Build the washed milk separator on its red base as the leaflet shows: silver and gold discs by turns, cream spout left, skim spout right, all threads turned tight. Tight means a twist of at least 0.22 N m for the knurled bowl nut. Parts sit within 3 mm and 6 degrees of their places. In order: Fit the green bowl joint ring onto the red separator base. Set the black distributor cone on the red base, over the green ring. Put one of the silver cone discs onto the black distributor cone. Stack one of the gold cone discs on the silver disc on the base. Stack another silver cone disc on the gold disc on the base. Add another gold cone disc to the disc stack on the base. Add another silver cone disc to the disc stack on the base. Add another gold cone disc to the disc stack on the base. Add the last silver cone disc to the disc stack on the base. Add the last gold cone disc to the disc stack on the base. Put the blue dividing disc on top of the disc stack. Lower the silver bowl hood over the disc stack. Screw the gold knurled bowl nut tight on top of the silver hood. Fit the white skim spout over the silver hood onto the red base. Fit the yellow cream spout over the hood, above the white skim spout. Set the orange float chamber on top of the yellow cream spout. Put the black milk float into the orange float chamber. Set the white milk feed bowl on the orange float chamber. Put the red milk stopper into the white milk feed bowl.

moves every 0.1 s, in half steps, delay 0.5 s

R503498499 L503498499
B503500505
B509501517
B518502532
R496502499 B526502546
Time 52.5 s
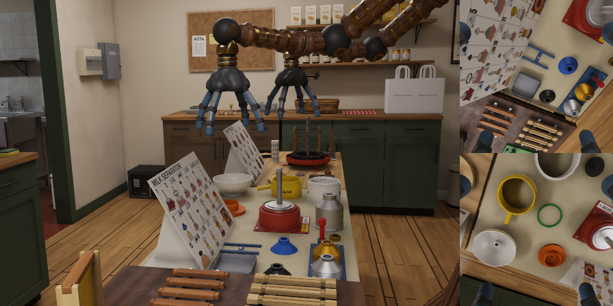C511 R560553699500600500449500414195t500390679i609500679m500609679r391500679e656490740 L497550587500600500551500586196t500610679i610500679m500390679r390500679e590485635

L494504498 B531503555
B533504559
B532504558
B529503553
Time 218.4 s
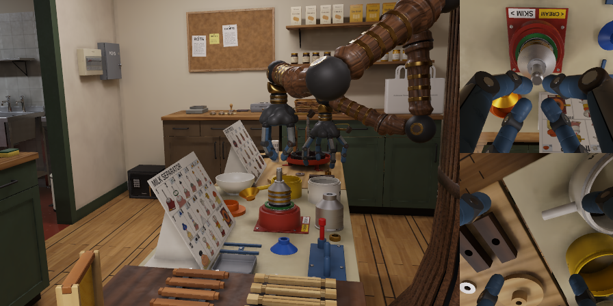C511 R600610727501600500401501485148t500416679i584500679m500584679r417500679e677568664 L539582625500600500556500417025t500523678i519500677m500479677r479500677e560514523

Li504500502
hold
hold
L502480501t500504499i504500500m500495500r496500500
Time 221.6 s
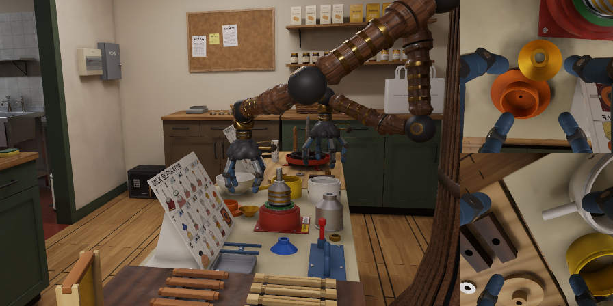C511 R600610727501600500401501485148t500416679i584500679m500584679r417500679e678567663 L510616651500600500564500423098t500559679i559500679m500441679r441500679e554520560

L505512498499466502500e513516505
L505512498500466500500e511514504
L508514496500466500500e513516505
L508514496499466502500e513516505
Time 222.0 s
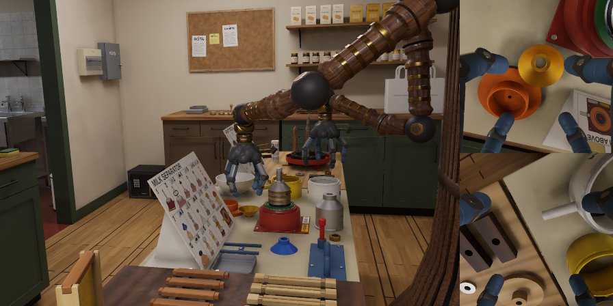C511 R600610727501600500401501485148t500416679i584500679m500584679r417500679e678568663 L511620651501600500583499444098t500559679i559500679m500441679r441500679e556524561

L505512498499466502500e513514505
L505514498502466501500e513514505
L505514498502468501500
L506514496500470500500
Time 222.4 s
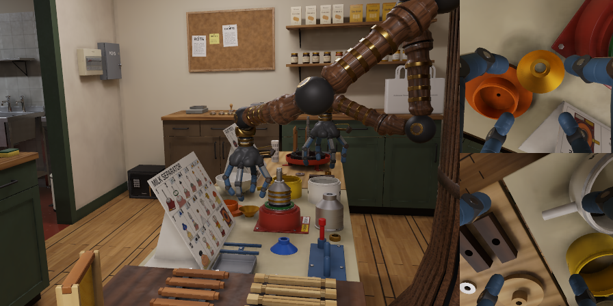C511 R600610727501600500401501485148t500416679i584500679m500584679r417500679e678568663 L512623650501600500595499468098t500559679i559500679m500441679r441500679e559528561

L505516498500472500500
L505528498499482502500
L505540498
L503536499
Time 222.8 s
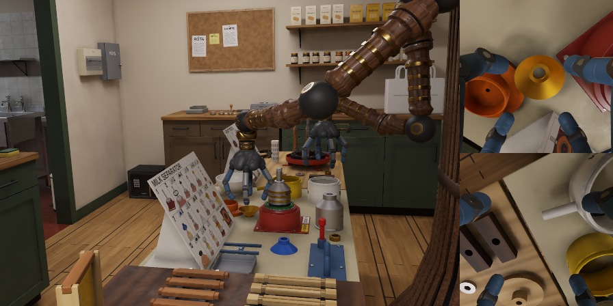C511 R600610727501600500401501485148t500416679i584500679m500584679r417500679e678567663 L512626650500600500600500493098t500559679i559500679m500441679r441500679e562531561

L500526500
L503514499
hold
hold
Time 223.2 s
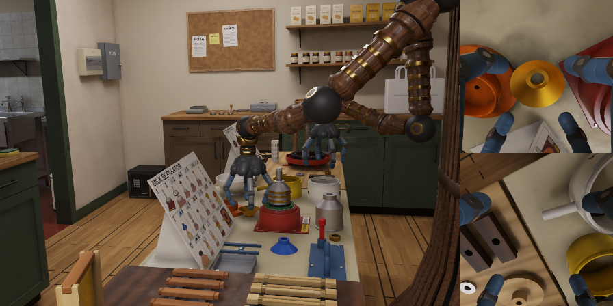C511 R600610727501600500401501485148t500416679i584500679m500584679r417500679e678567663 L513633649500600499600500507098t500559679i559500679m500441679r441500679e565534564

hold
Lt500497500i497500500m500503500r503500500
Lt500492500i492500500m500508500r508500500
Lt500488500i488500500m500512500r512500500
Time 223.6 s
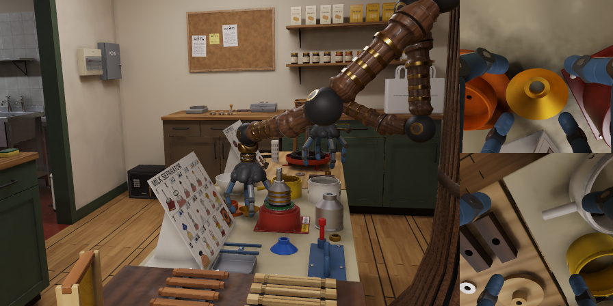C511 R600610727501600500401501485148t500416679i584500679m500584679r417500679e678567663 L513637649500600499600500507098t500559679i559500679m500441679r441500679e566535565

Lt500488500i488500500m500512500r512500500
Lt500498499i497500499m500503499r503500499
Lt500496499i493500498m500507498r507500498
L500498500t500494498i491500497m500509497r509500497
Li492500498r508500498
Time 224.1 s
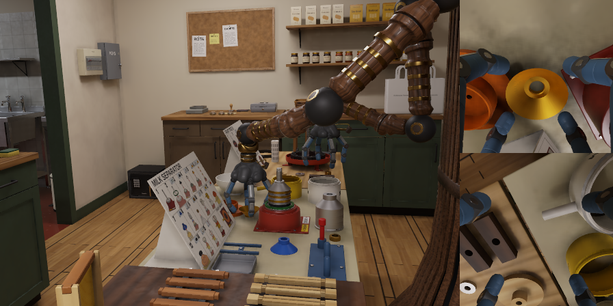C511 R600610727501600500401501485148t500416679i584500679m500584679r417500679e678567663 L513637649500600499600500507088t500553679i554500679m500446679r446500679e566535565

hold
L503498499
hold
hold
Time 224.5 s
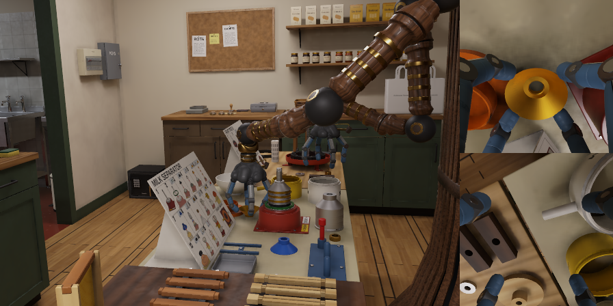C511 R600610727501600500401501485148t500416679i584500679m500584679r417500679e678567663 L513637650500600499600500507074t500546678i547500678m500453678r453500678e566535565

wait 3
L503496499
L503494499
L503490499
L501484498
L501480498e489490496
L503476499
L501472498
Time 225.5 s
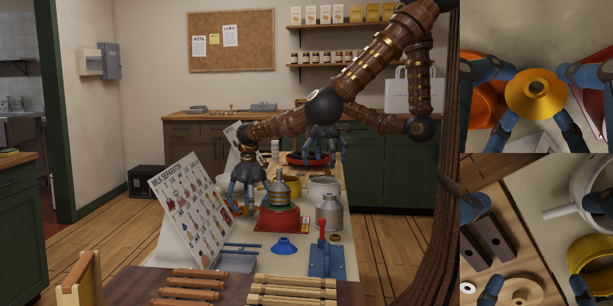C511 R600610727501600500401501485148t500416679i584500679m500584679r417500679e678567663 L513636650500600499600500507074t500546678i546500678m500453678r453500678e566535565

L501474498
L502484501
hold
hold
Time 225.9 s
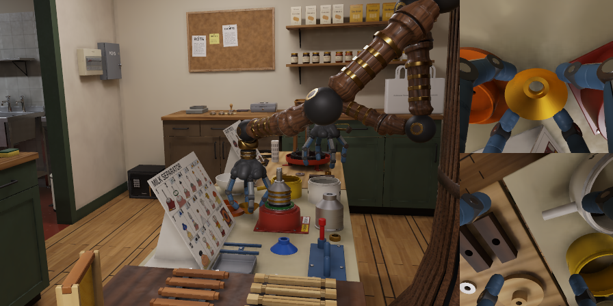C511 R600610727501600500401501485148t500416679i584500679m500584679r417500679e678568663 L513632650499600500600501507074t500546678i546500678m500453678r453500678e565534563

hold
Rt500504500i497500500m500498500r503500500 L503476499
Rt500509500i492500500m500493500r508500500 L503452499
Rt500512500i488500500m500489500r512500500 L501424498e483478483
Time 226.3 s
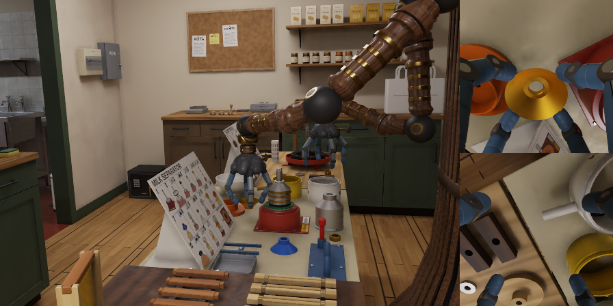C511 R600610727501600500401501485148t500416679i584500679m500584679r417500679e678568663 L513629650500600500600500507074t500546678i546500678m500453678r453500678e564534562

Ri488500500m500489500r512500500 L503412499e478472484
Rt500505500i488500500m500489500r512500500e502502511 L501440498e484480492
Rt500503500i488500500m500488500r512500500e508504520 L501480498
Rt500507500i495500500m500489500r505500500e509504522
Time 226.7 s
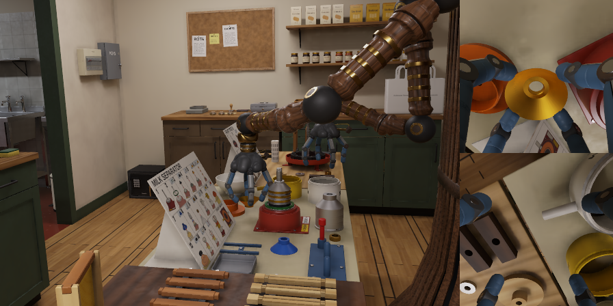C511 R600610727501600500401501485142t500420679i581500679m500582679r420500679e678568663 L513624650499600500600501507074t500546678i546500678m500453678r453500678e564533561

Rt500511500i495500500m500495500r505500500e510502521
Rt500501500i498500500r502500500e508502520
Rt500503499i491500499m500493499r509500499e508502520 L503498499
Rt500503500i498500500m500498500r502500500
